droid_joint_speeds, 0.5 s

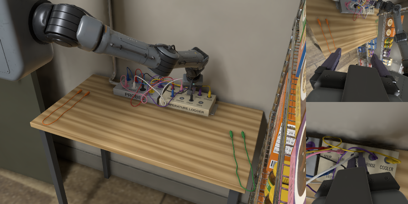R joints 48 45 -52 44 -48 -5 51, 641 -477 62, 46 16 -87, 32 -95 -1, 11. L joints 37 63 -23 136 -74 18 138, 350 145 372, 3 -73 -68, -32 -65 69, 94. Torso joints 568. Base. Camera -646 -811 844, 77 33 -54, 39 -92 0

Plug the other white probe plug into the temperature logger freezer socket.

[-0.01, 0.00, 0.00, 0.00, 0.01, 0.01, 0.00, 0.73, 0.00, 0.00, 0.00, 0.00, 0.00, 0.00, 0.00, 0.00, 0.001, 0.000, 0.000, 0.000]
